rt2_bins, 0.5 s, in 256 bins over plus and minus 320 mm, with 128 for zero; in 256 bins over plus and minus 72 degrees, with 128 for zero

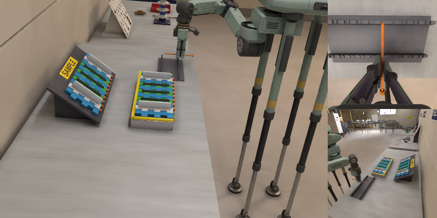R 565 -92 82, 0 -1 -100, -2 -100 1, 4. Base. Camera 717 1834 769, -4 -88 -47, -100 1 7

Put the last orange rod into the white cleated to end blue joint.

0 113 181 127 128 128 128 255 128 128 128
